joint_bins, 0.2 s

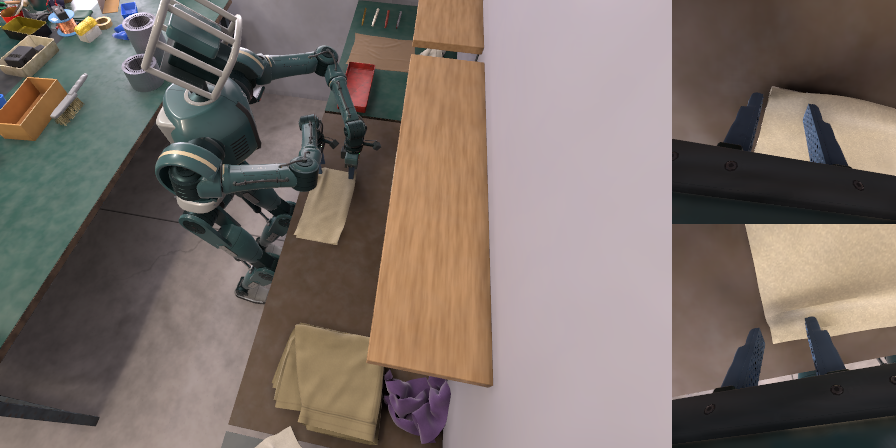R joints 80 -19 -107 83 73 -81 106, 317 165 809, 18 -5 -98, 0 -100 5, 42. L joints 78 41 -98 101 79 -73 -118, 443 160 809, 0 -5 -100, 0 -100 5, 42. Torso joints 374. Base. Camera 548 -772 1929, -9 52 -85, 98 18 0

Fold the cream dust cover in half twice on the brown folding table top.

125 128 125 127 126 129 128 97 125 127 127 126 126 130 127 97 128 128 128 128
